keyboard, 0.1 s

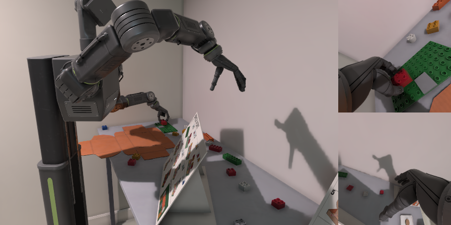R 198 161 881, 0 100 0, 100 0 -3, 81, tips 13 -10 103, 18 89 104, 3 90 105, -11 90 102, -24 88 86. L -42 537 1689, 1 100 1, -94 2 -35, 27, tips 12 -18 105, 20 -57 105, 5 -58 105, -9 -36 47, -18 -35 43. Base. Camera 570, 0 27 96, 100 0 0

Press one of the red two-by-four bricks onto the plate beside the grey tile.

L> f1 x15
